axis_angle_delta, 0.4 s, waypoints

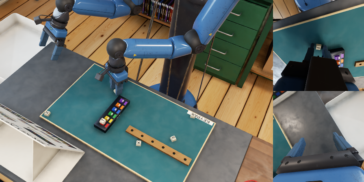R 434 -406 95, 43 -18 -89, -34 -94 3, 94. L 405 -78 29, 0 0 -100, 42 91 1, 30. Base. Camera 1120 386 1015, -58 -30 -76, -52 85 6

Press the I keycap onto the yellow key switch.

right position: 0.0 0.0 0.0
left position: 0.1 0.0 -0.8; rotation: -0.17 -0.23 0.96 0.4; gripper: 0.0
base: 0.0 0.0 0.0
